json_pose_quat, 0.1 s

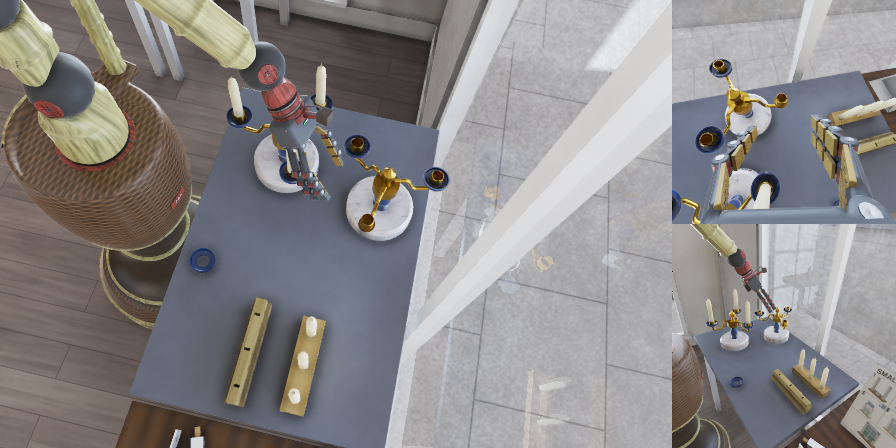R 588 78 291, 53 -11 -84, -4 -99 11, 86. Camera 762 -411 1247, -11 38 -92, 92 39 5
{"arm": {"position": [0.588, 0.078, 0.291], "rotation": [0.056, 0.960, -0.002, 0.274], "gripper": 0.086}}

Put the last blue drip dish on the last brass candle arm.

{"arm": {"position": [0.566, 0.023, 0.285], "rotation": [0.063, 0.954, -0.002, 0.293], "gripper": 0.096}}
